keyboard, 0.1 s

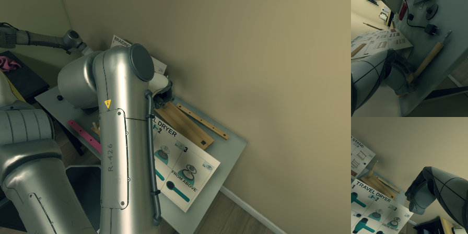R -8 380 333, 22 97 11, 63 -23 74, 0, tips 23 48 87, 19 51 134, 6 47 80, -10 43 71. L -440 836 1068, 33 88 35, -73 0 68, 40, tips 14 -23 134, 26 -79 136, 7 -79 135, -11 -43 71. Base. Camera 861, 9 78 62, 99 -11 0

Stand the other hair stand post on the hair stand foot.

L> f2
